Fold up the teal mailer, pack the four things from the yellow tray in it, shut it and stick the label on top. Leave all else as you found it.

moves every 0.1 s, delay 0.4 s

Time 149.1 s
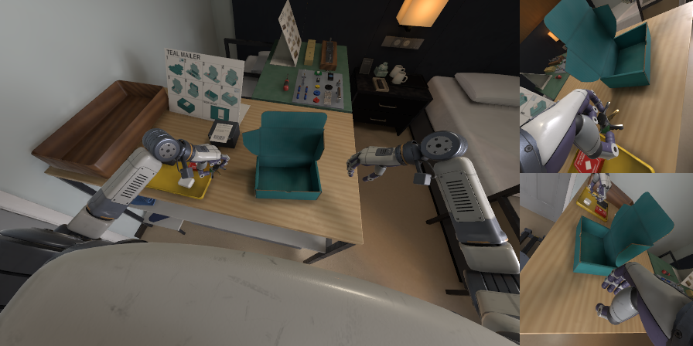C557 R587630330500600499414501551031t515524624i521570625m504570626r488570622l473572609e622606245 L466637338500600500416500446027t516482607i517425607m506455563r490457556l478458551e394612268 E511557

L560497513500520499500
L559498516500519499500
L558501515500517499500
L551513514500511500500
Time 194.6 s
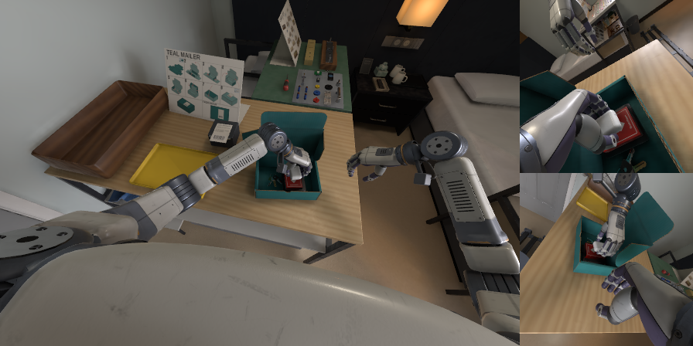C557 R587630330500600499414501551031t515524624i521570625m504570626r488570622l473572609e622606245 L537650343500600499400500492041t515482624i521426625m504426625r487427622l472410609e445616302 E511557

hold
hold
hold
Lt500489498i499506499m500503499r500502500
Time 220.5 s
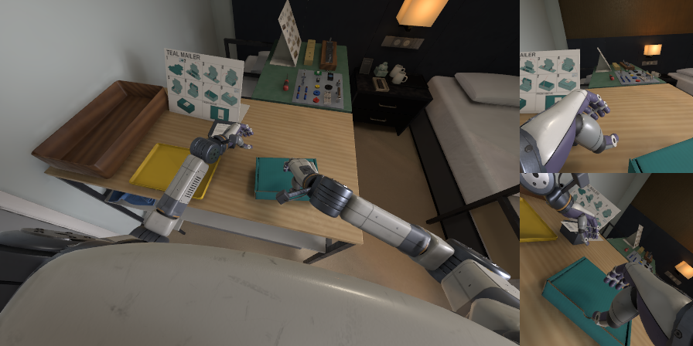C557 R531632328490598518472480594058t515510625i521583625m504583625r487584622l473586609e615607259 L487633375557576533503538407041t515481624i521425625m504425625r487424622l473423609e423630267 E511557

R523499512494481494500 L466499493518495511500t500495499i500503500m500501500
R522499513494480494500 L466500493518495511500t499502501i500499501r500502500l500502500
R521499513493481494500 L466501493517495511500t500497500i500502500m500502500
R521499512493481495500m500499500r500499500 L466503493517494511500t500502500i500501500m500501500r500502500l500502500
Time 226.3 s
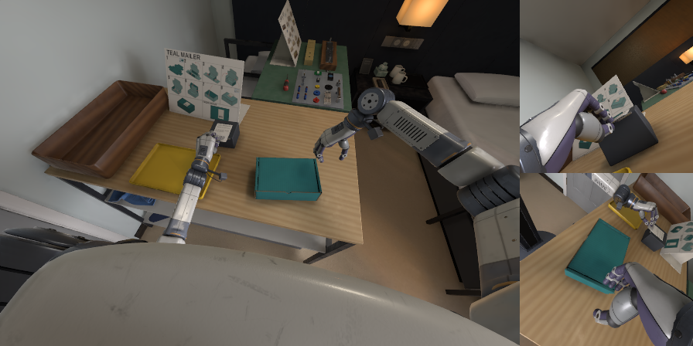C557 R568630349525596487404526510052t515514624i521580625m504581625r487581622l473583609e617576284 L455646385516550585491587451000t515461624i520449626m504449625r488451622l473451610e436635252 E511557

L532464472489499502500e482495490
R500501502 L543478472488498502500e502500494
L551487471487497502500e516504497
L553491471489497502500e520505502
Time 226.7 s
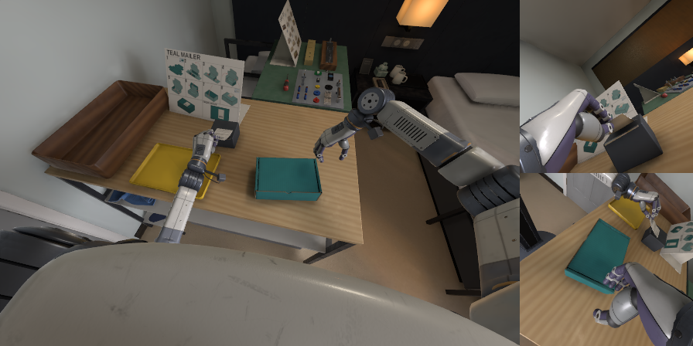C557 R568629349524596487404526510052t515514624i521580625m504581625r487581622l473583609e617576285 L457633377515553583491585448000t515461624i520450625m504449625r488453621l473451610e428633245 E511557

L554493472492496501500e521504503
L554496472496496501500e521504502
L554496472498496500500e521503503
L554497472500496500500e519503506
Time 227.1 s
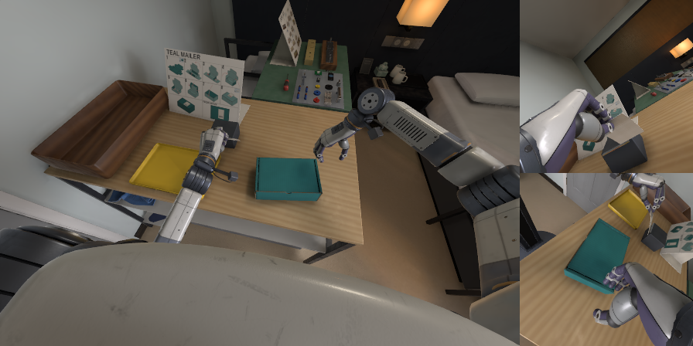C557 R568630349525596487404526510052t515514624i521580625m504581625r487581622l473583609e617576285 L476624364511567573490574434000t515461624i520450625m504449625r488453621l473451610e431634243 E511557

L554496471503496499500e517502510
L554497471506496500500e515502513
L555497470509497500500e514501519
L554499472510497500500e517501523
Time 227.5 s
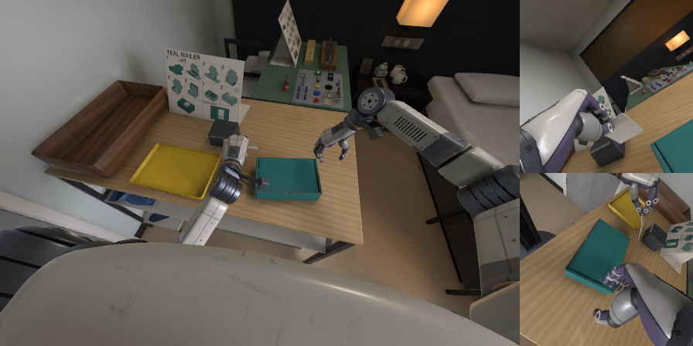C557 R568630349525596487404526510052t515514624i521580625m504581625r487581622l473583609e617576284 L494623355507570571493571430000t515461624i520450625m504449625r488453621l473451610e439635244 E511557

L553505474511497499500e524500516
L551512478511497499500e530500508
L542523484510499500500
L530529490508500500500
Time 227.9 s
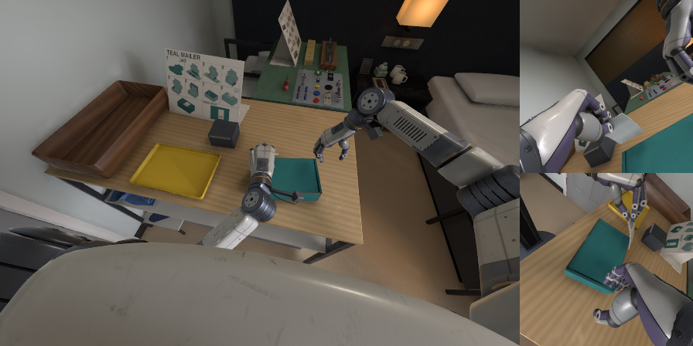C557 R568630349525596487404526510052t515514624i521580625m504581625r487581622l473583609e617576285 L514622344503564577497577436000t515461624i520450625m504449625r488453621l473451610e445636250 E511557

R497501500 L515530492
R491502499 L505525491
R477505496 L499522490
R464507493 L499522490
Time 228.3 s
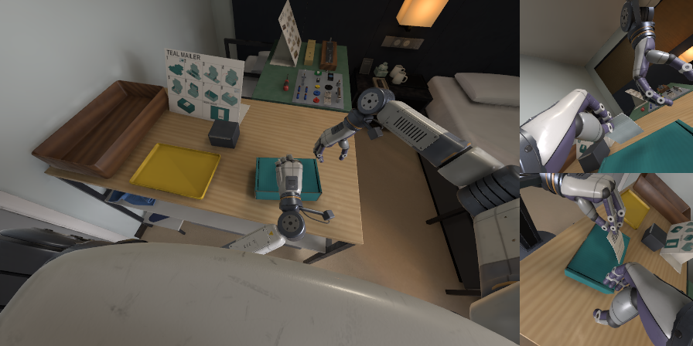C557 R567630349525596487404526510052t515514624i521580625m504581625r487581622l473583609e616576285 L532626337501552585499585448000t515461624i520450625m504449625r488453621l473451610e454636253 E511557

R455510492 L499522491
R455513493 L499518493
R458519494e483510510 L499511496
R463524495e483510509 L500505498
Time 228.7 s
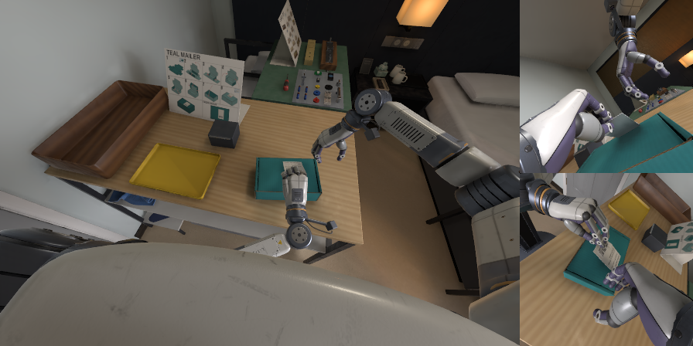C557 R563631348525596487404526510052t515513624i521580625m504581625r487581622l473583609e614578286 L534636334501550587500587450000t515461624i520450625m504449625r488453621l473451610e454636252 E511557

R476523496
R490519498
R500516500
R502515500
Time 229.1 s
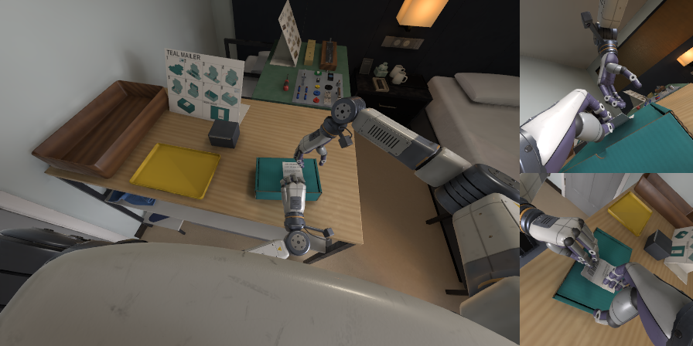C557 R546637345525596487404526510052t515514624i521580625m504581625r487581622l473583609e608582290 L534642331501550586499587450000t515461624i520450625m504449625r488453621l473451610e454636251 E511557

R503514499 Lt502486495i500509497r500502499
R504513499i500503500
Ri499504501
Ri499505501m499504501
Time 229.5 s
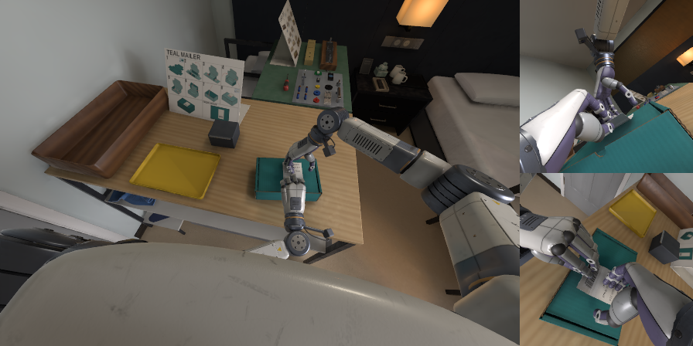C557 R542643345524596487404525510050t515514624i521579625m504579625r487581622l473583609e606584290 L534642331501550586499586450000t515461624i520450625m504449625r488452621l473451610e454636251 E511557

Ri499506501m499505502
Rm499506502r500502501
Ri499507501 Lt501486495i498507497r501503499
Ri499508501m499507502r500502501 L501498500t500493498i499503499m500502499r500501499
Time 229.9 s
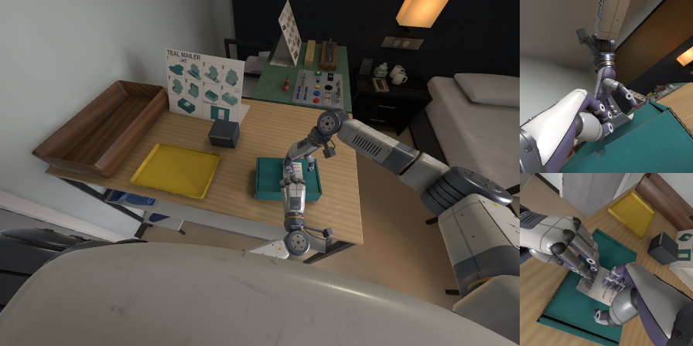C557 R541643345522597488403523510048t515514624i521577625m505577624r488580621l473583609e606585290 L534642332501550586499586450000t516461625i522450625m504450625r487452621l473451610e454636251 E511557

Ri499508501m499507502r500503501 L501496501t500501500i500499500m500499500r500499500
Ri499509501m499508502 L501494502t500503500i501498501m500497500r500497500l500497500
L501494503i501497501
Ri499509501m499508502r500502500 L501494504i501496501
L501495504i500496501l500498500
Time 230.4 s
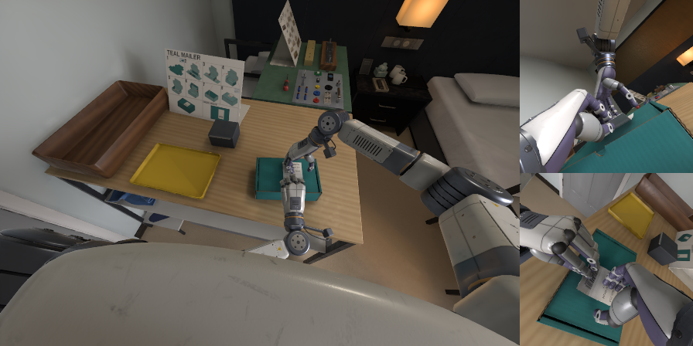C557 R542643345522597489403523510049t515514624i521578625m504578625r487580622l473583609e606585290 L534642332501550586499586450000t516462625i521450626m504449625r487452621l473451610e454636252 E511557

Ri499509500m499508502 L501495502t500509499i500485500m500488500r500487500l500486500
Ri499510500 L501496499t500510498i499485500m500488500
Rm499509502 L500496493t500509498i499485500l500489500
Ri499510500 L500497486t500504498i499496499r500493500l500493500
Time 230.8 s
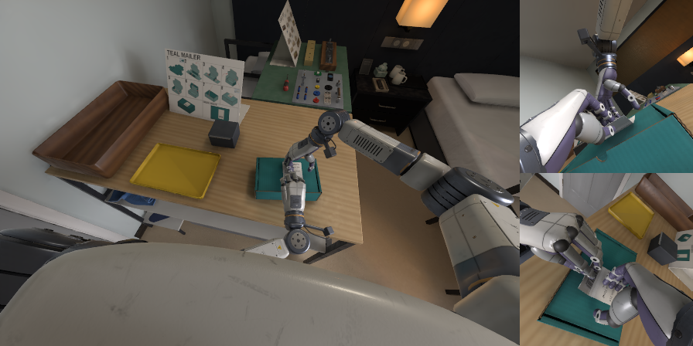C557 R542643345522597489403523510050t515514624i521578626m504579625r487581622l473583609e606585290 L534640333501550587499587450005t515468625i522448626m504447625r487449622l473448610e454636252 E511557

Ri499511500m499509503 L501496480t499499498
Rr500501500 L501496476t498497498
Rm498510503 L502496480t498495498
Rr500501501 L502497486t498494499
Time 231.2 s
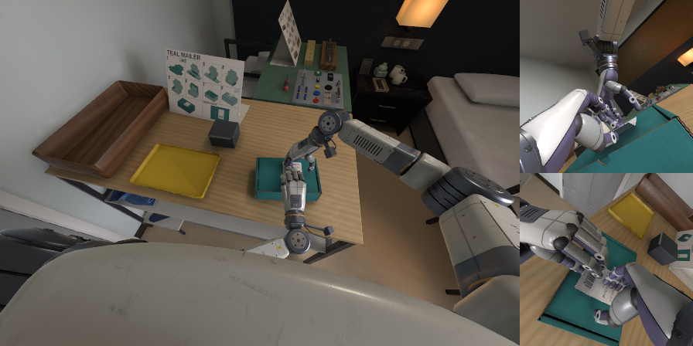C557 R542643345522597488403523510051t515514624i521580625m504580625r488582622l473583609e606585289 L534639331501550587499587450032t516481625i521432626m504435625r487436622l473434610e453636251 E511557

Ri499505500 L502497492t499493499
Ri499503500r500499500 Lt499493499
Ri499502500m497511503 Lt500493499
Ri499501500r500498500 Lt500496501
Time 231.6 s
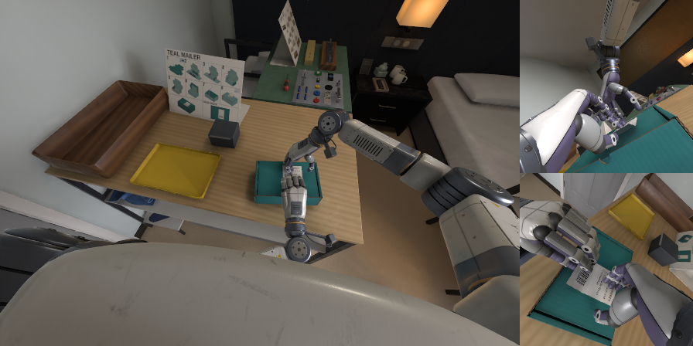C557 R541643345522597488403523509053t515514624i521584625m505579625r488582622l473583609e606585290 L534639326501549587500587451031t515480624i521434625m504435625r487434622l473432610e453636248 E511557

Ri500500501r500499500 Lt501498501
Ri500499500 L501502505
Ri500499500m499512503 L501503506
Ri500498500
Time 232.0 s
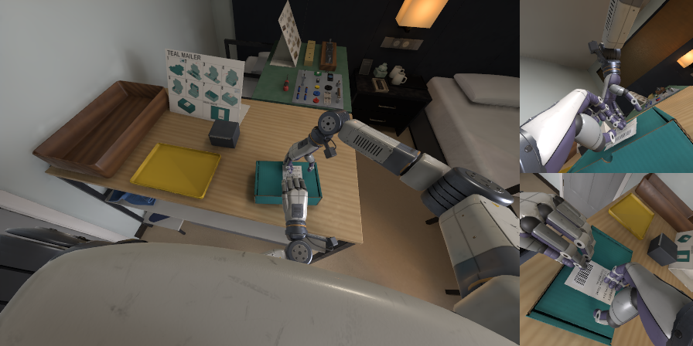C557 R541643346522597489403523510053t515514624i520584625m504580625r488581622l473583609e607585290 L534638325501550587500587450023t514473624i521434625m504435625r487434622l473432610e453636248 E511557

hold
Ri500497500
Ri500496500m498513503
hold
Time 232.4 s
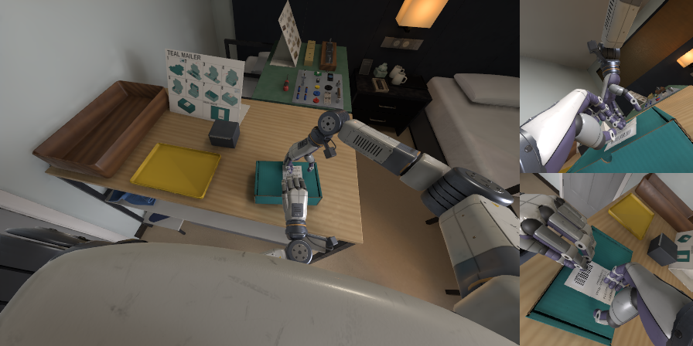C557 R541643345522597489403523510053t515514624i521584625m504579625r488581622l473583609e607585290 L534638325501550587500587450023t515472624i521434625m504435625r487434622l473432610e453636248 E511557

Ri500496500m498514503 L493500504498502499500t500498500i500501500r500503500l500503499
Ri500499500 L477497505495508496500t501487497i500507498m500503499
L461496507492512494500t500496500i500505500m500505500r500505500l500505500
Ri500501500 L454498511491515492500t500498500r500504500l500504500
L455504516491515492500t499501502i500501501m500504501r500505500l500504500
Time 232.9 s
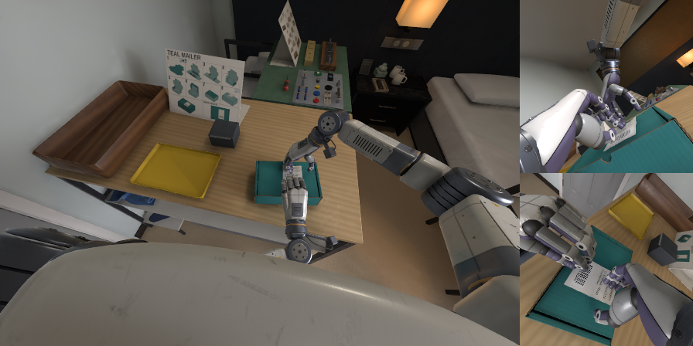C557 R541643345522597489403523510051t515514624i521580625m504579625r488581622l473583609e607585290 L534638325501550587500587450023t515472624i521434625m504435625r487434622l473432610e452636248 E511557

R505513502498501497500m498514504 L458509522491515492500i500504500m500504500r500505500l500505500
L463513524491514492500t500497500i500505500m500505500r500505500l500505500e439478522
Rm498515504 L468515522492513493500t500495500i500505500m500505500r500505500l500505500
R505512501 L476517518494509495500t500495500i500505500m500505500r500505500l500505500
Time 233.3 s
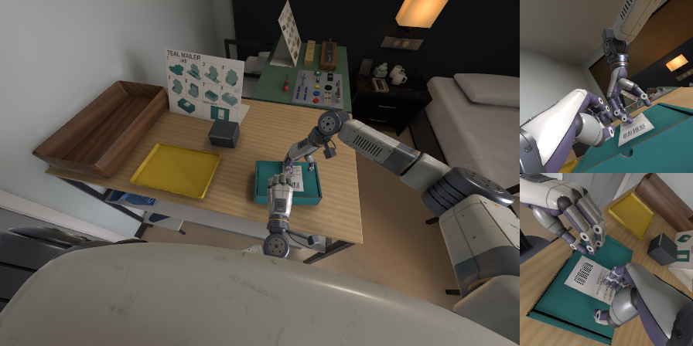C557 R542643345522597489403523510051t515514624i521580625m504580624r488581622l473583609e607585290 L519637328522558579498581441013t515467624i521439625m504440625r487439622l473438609e429634248 E511557

R505512499 L488519511496505498500t500496500i500505500m500505500r500505500l500505500
R505510496m498516504 L497517505t500495500i500505500m500504500
R504508491 L501513502t500495498i500502499m500501499
R505507488 Lt501486495i499509496m500504498
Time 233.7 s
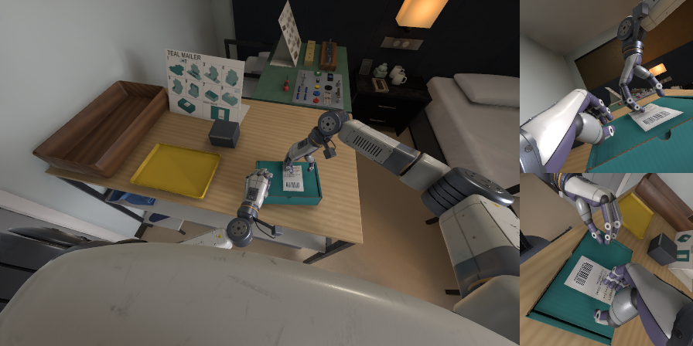C557 R542643345522597489403523510051t515514624i521580625m504579624r488581622l473583609e607585290 L507643334540562567494575434003t515463624i521445625m504445625r487446622l473444609e409626255 E511557

R506507489 Lt501490496i499510496r501503499
R511507496 L500507502t500496499i499507498m500503499r501502499
R517508506m501509502 Li500506498l500503500
R519508505m502506502 Lr500502499l500504500
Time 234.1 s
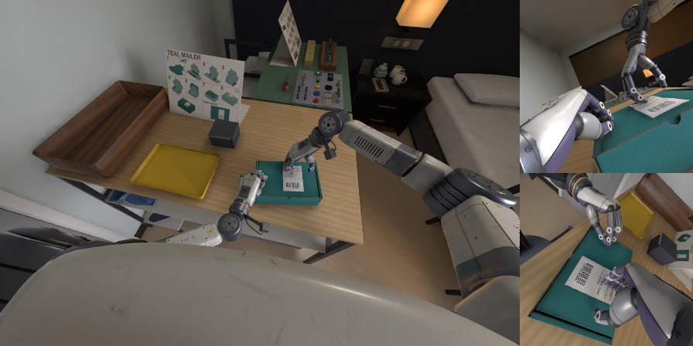C557 R542642343522597490403524511053t515514624i521580625m501583626r488581622l473583609e608585289 L506646335541563566493574434000t515455623i521446626m504448625r487447622l473447609e408625255 E511557

R516509493m502501501
R510510479m500495501 Lr500501499
R506511469m501491501
R504510465m502489501
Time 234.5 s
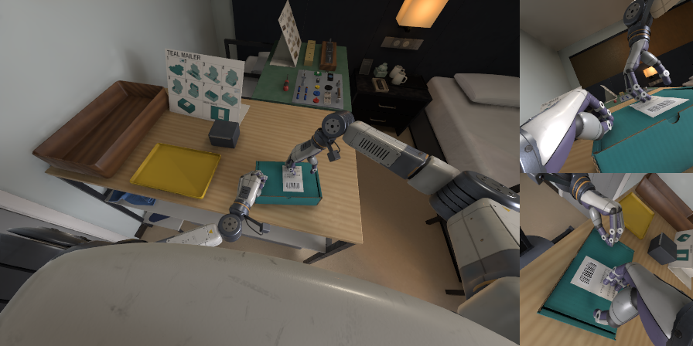C557 R545642343522597489403523511057t515514624i521580625m504592627r488581622l473583609e610584288 L506646335541563566494575434000t515454623i521446626m504448625r488447622l473449609e408625255 E511557

R503508465m502490500
R497507471m502493500 Lr500501500
R484505484e497501503
R473504495
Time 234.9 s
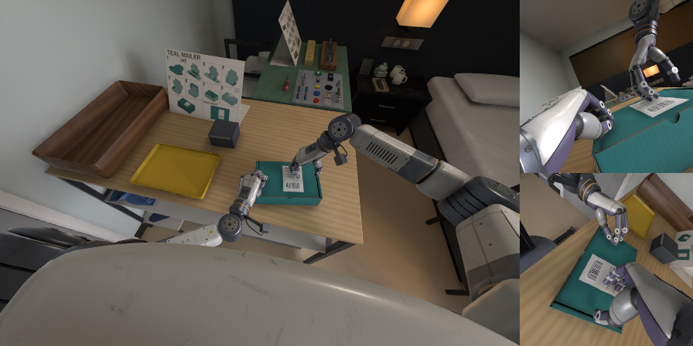C557 R547642334522597489403524511054t515513624i521580625m503586627r488581622l473583609e616585282 L506646335541563566493575434000t515454623i522446626m504448625r488447622l473451609e408625255 E511557

R466503501m500504500
R471502507m500506500
R483502518m499507500r500502500
R495502528m499507501
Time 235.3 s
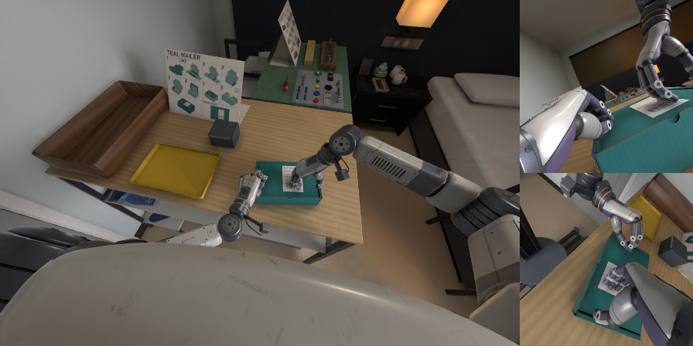C557 R544643327524596488404525511049t515513624i521580625m505575626r488581622l473583609e616586281 L505646335541563566493575434000t515454623i522446626m504448625r488447622l473451609e408625255 E511557

R501502534m499507501
R503503535
R503503536m499506501r499502500
R503503530m499506502r499500500
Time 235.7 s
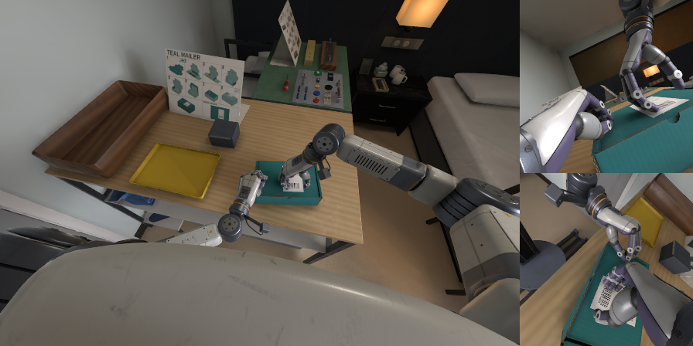C557 R535643331524596488404526510050t515514624i521580625m505578625r488580621l473583609e609587287 L506646335541563566493575434000t515454623i522446626m504448625r488447622l473451609e408625255 E511557

R502504519m499507502
hold
Rm498507502
Rr500501500
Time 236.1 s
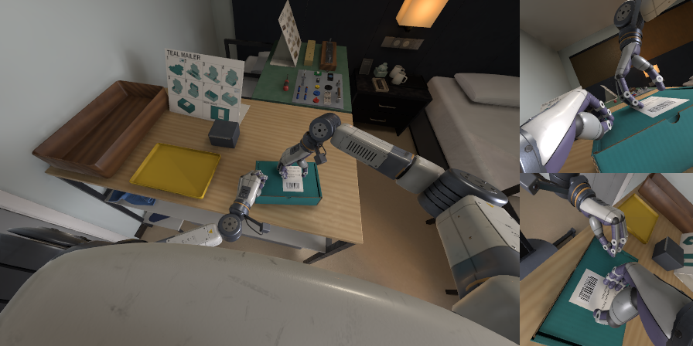C557 R535643343524596488404525510051t515514624i521580625m505579624r487581621l473583609e603586292 L506646335541563566493575434000t515454623i522446626m504448625r488447622l473451609e408625255 E511557

L500506502
R502503502r501500500 L501504503499500500500
R501499501500500500500t500498500i500502500m499510502r501502500l500502500 L501501503i499506498m500503499
R501481501 L501494503t501500500i499504499m500501500r500500499l499498500
R503461500t500496500i500504500m499512502r500503500l500504500e509480503 L501487503t500505501i499500499m500497500r500497500l500495500
R514450496m500502500l500502500e518474499 L501481502t500511501i500494499m500491500r500492500l499490500
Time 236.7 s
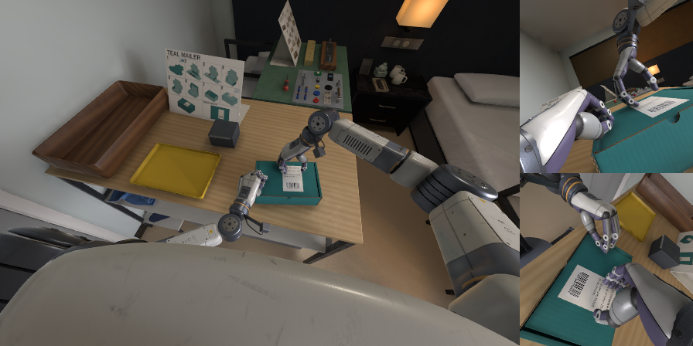C557 R535643345524596488404525510051t515514624i521580625m504580625r487581621l473583609e602586293 L506646335541563566493575434000t515454623i522446626m504448625r488447622l473451609e408625255 E511557

R528454488t500496500i500504500m501498499r500504500 L500479499t500507501i500497500m500494500r500495501l500492500
R542468482m501496498l500502500 L500479498t500511500i500491500m500490500r500491500l500491500
R551479480t500496500i500504500m501499499r500504500 L500478500t500505500i500495500m500495500r500496500l500493500
R556488479l500501500 L498480501t500509500i500491500m500492500r500492500l501491500
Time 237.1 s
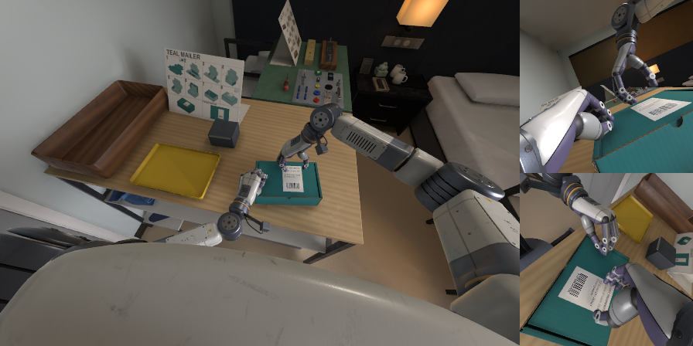C557 R536634344523596488404525510060t515511624i521583625m503590627r488583621l473586609e605580291 L506643335541563566493574433000t515458624i521446626m504448625r488446621l472448609e407625254 E511557

R556489479t500496500i500504500m500503500r500503500l500503499 L494480502t500504500i500496500m500496500r500496500l500494500
R556489478i500502500 L490482501t500508500i500493500m500493500r500493500l500491500e489492506
R554489478t500497500i500502500m500503500r500503500 L488483501t500504500i500496500m500496500r500496500l500495500e487491506
R546491482l500502499 L486486501t500507500i500493500m500493500r500493500l500493500e485490505
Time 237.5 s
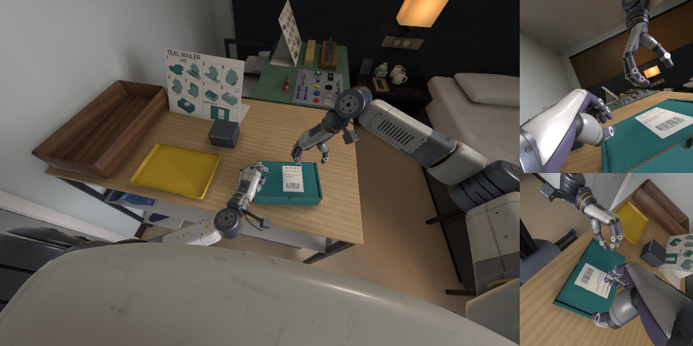C557 R554622337524597489404525510066t515507624i521588625m504588625r488588621l473589609e619575282 L505634335541563566493574433017t515469624i521437625m504437625r488437622l472436609e406624256 E511557

R535493487m500501500 L484488502m500496500r500496500e484489502
R519497493l500501500 L482490502t500507500i500493500m500493500r500493500l500493500e483487501
Rl500499501 L481491503i500496500m500496500r500496500l500496500e482486500
Rl500499501 L480492503t500507500i500494500m500494500r500494500l500494500e482485500
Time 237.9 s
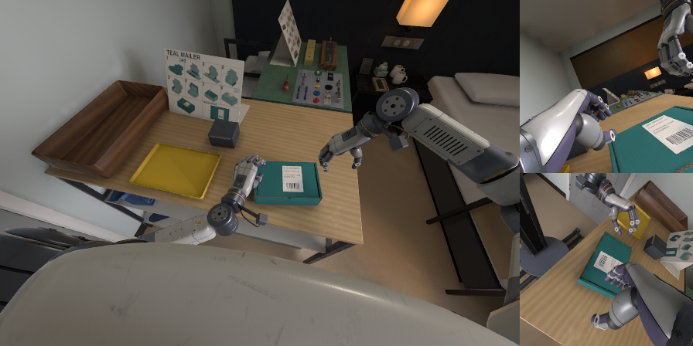C557 R573618330524597488404525510071t515504624i521590625m504590625r488590621l473591608e631572268 L502628335541563566493574433029t515475624i521431625m504431625r488431622l473429609e402621258 E511557

Rl499500500 L481492503t500504500e482485500
Rl500501500 L481492502t500506500i500494500m500494500r500494500l500495500e482484500
R501500500 L482492501l500496500e482483500
L481492502t500507500i500494500m500494500r500494500e482482500
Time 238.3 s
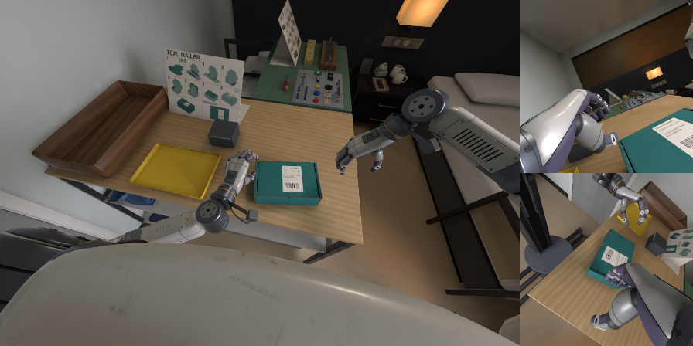C557 R579617327524596488404525510072t515503624i521590625m504591625r488591621l473592608e633571265 L494624336541563566493574433044t515482624i521424625m504424625r488423622l473421609e395616258 E511557

L481492502t500504500i500497500m500497500l500496500e482481500
L481492503t500507500i500494500m500494500r500494500l500493499e482480500
L481493502t500504500i500496500m500496500r500496500l500497500e483479500
L483493502t501506500i500494500m500494500r500495500l500495499
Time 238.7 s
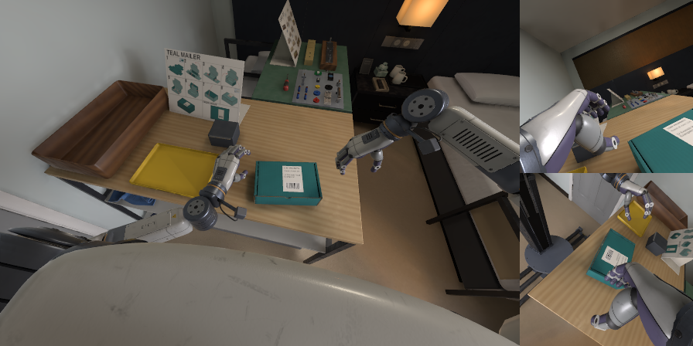C557 R579616327524596488404525510072t515503624i521590625m504591625r488591621l473592608e633571265 L487621337541563566493574433056t515488624i521418625m504418625r487417622l473416609e388609258 E511557

L486494502
L491496501
Lt500501500r500499500
L499500500
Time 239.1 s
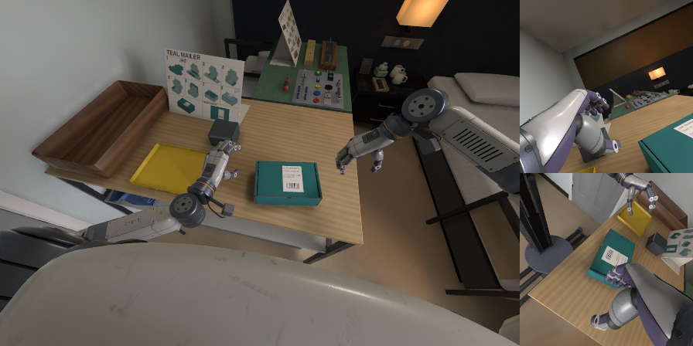C557 R579617327524596488404525510072t515503624i521590625m504591625r488591621l473593608e633571265 L481618337541563566493574433067t514494624i521412625m504412625r487412622l473410609e382602258 E511557

hold
hold
hold
hold
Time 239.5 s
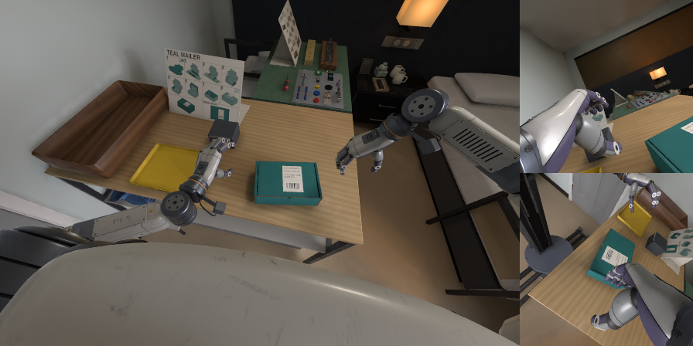C557 R579617327524596488404525510072t515503624i521590625m504591625r488591621l473593608e633571265 L478617338541563566493574433073t515497624i521409625m504409625r487409622l472407608e379599258 E511557

L500499499
L500498497
hold
hold
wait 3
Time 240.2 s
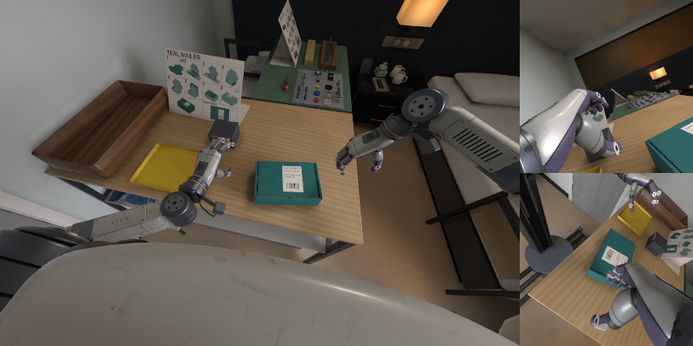C557 R579617327524596488404525510072t515503624i521590625m504591625r488591621l473593608e633571265 L478616337541563566494574433073t515497624i521409625m504409625r487409622l472407608e379599258 E511557

hold
hold
hold
hold
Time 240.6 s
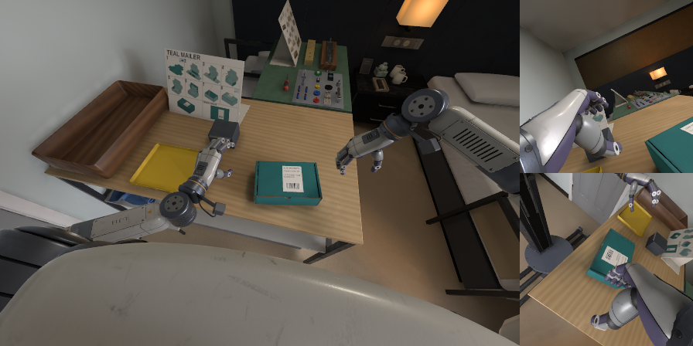C557 R579617327524596488404525510072t515503624i521590625m504591625r488591621l473593608e633571265 L478616337541563566493574433073t515497624i521409625m504409625r487409622l472407608e379599258 E511557

hold
hold
hold
hold
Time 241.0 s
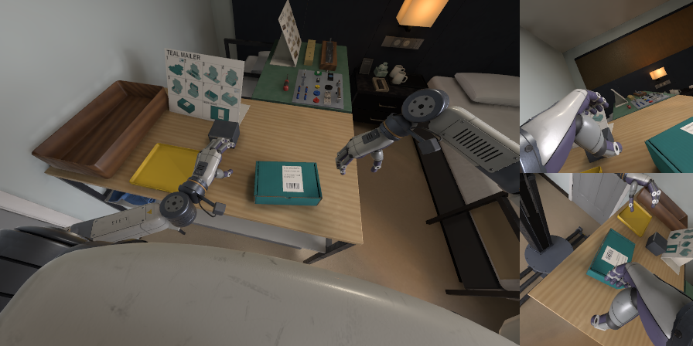C557 R579617327524596488404525510072t515503624i521590625m504591625r488591621l473593608e633571265 L478616337541563566493574433073t515497624i521409625m504409625r487409622l472407608e379599258 E511557

done
